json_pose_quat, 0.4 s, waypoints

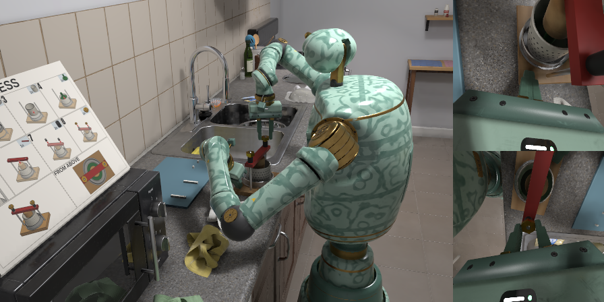R 308 -116 165, -1 1 -100, 96 27 0, 27. L 376 23 35, -22 -53 -82, -92 39 -1, 0. Base. Camera 59 1314 726, 24 -89 -39, -97 -25 -4
{"right": {"position": [0.308, -0.116, 0.165], "rotation": [0.005, -0.605, -0.797, -0.001], "gripper": 0.027}, "left": {"position": [0.376, 0.023, 0.035], "rotation": [0.250, 0.524, -0.796, 0.170], "gripper": 0.000}, "base": [0.000, 0.000, 0.000]}

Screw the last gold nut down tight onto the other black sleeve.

{"right": {"position": [0.308, -0.115, 0.165], "rotation": [0.006, -0.815, -0.579, -0.002], "gripper": 0.024}, "left": {"position": [0.376, 0.023, 0.029], "rotation": [0.248, 0.525, -0.797, 0.166]}}
